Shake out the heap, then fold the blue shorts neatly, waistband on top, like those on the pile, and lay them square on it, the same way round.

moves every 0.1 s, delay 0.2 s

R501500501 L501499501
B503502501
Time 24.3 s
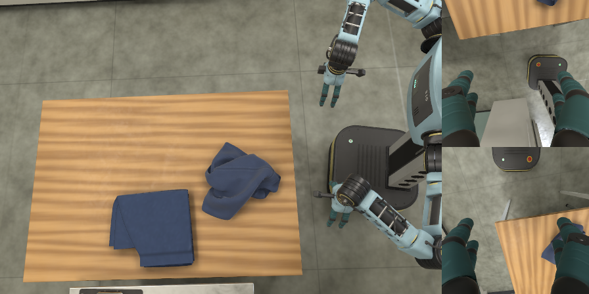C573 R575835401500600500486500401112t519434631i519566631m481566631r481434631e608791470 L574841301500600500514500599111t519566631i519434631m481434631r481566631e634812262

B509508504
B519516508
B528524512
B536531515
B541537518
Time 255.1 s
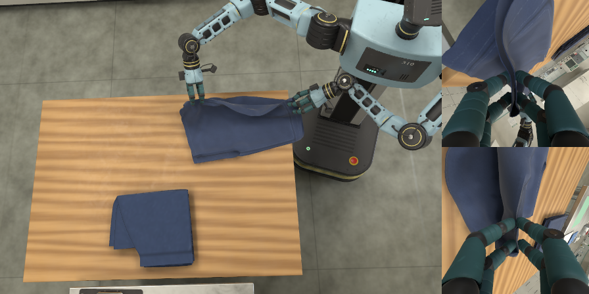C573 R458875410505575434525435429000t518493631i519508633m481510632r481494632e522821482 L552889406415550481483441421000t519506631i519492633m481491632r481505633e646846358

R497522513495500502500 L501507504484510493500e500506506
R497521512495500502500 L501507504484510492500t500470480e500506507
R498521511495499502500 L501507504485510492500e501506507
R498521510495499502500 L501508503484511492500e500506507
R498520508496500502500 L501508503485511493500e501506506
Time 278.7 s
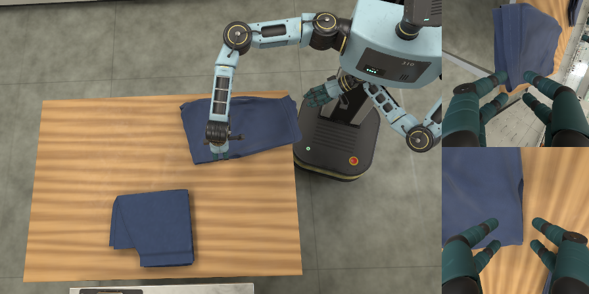C573 R480873361499600505511505401045t518469631i519531631m481530631r481470631e499802431 L569890412421559482445420478020t519518631i519481631m481482631r481519631e656853359

R507480510
R505488506
hold
hold
hold
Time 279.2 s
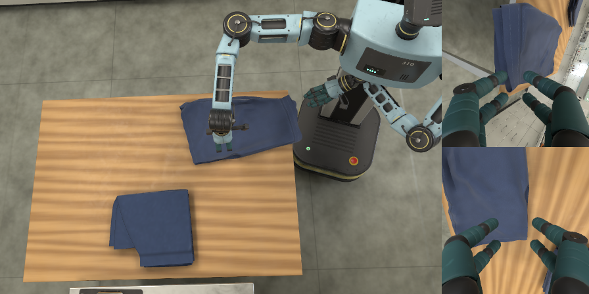C573 R483863366499600505511506401045t518469631i519531631m481530631r481470631e499801438 L569890412421559482445420478020t519518631i519481631m481482631r481519631e656853359

hold
B501502496
B502505488
B504508480
B506511472
B507514464
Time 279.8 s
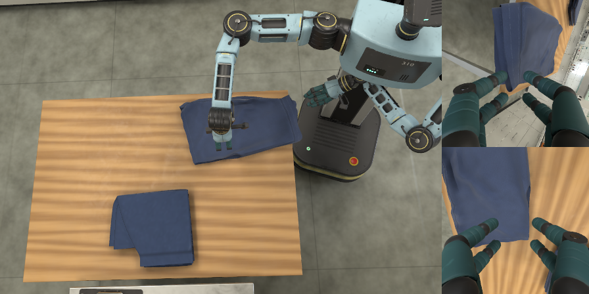C573 R483862367499600506510506401045t518469631i519531631m481530631r481470631e500801439 L569890413421559483445420479020t519518631i519481631m481482631r481519631e656853358

B509518456
B511520449
B512523442
B513525436
B515527431
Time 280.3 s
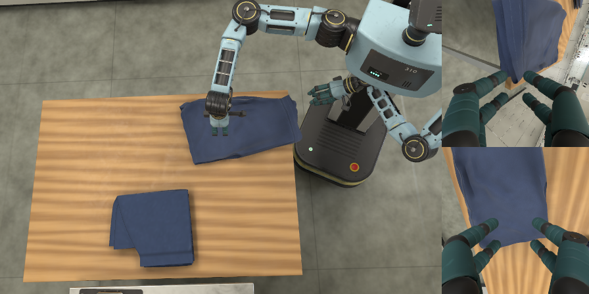C573 R482862382500600506495506400045t518469631i519531631m481530631r481470631e508801450 L574890415419559495442419487020t519518631i519481631m481482631r481519631e651853349

B516528426
B517530422
B517531420
B518532418
B518533416
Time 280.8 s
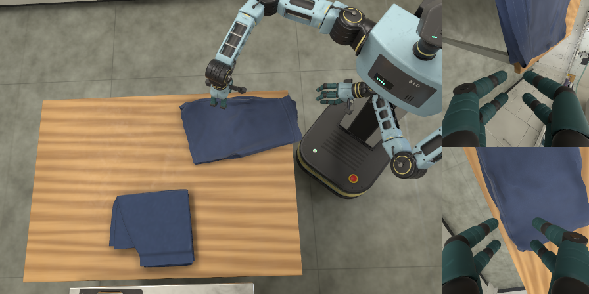C573 R484862410502600506469506405045t518469631i519531631m481530631r481470631e527801469 L581890417421559516441420503020t519518631i519481631m481482631r481519631e639853333

B518533416
B518532417
B518532418
B518531420
B517530423
